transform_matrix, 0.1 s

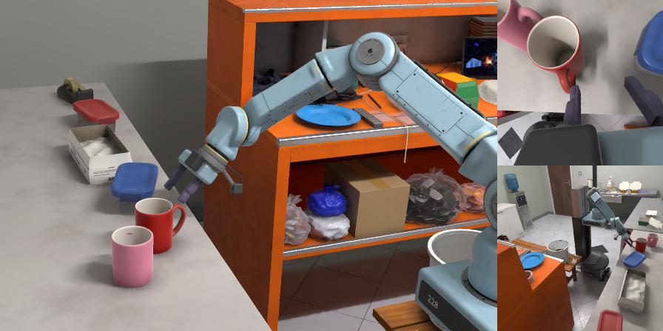R 541 -477 940, 67 10 -73, 16 -99 1, 60. Base. Camera 932 828 1601, -35 -85 -39, -93 36 5
matrix: 0.724 0.162 0.670 0.541 0.124 -0.987 0.105 -0.477 0.679 0.007 -0.735 0.940; gripper: 0.060
base: 0.000 0.000 0.000

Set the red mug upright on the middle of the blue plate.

matrix: 0.724 0.161 0.670 0.541 0.124 -0.987 0.104 -0.477 0.678 0.008 -0.735 0.940
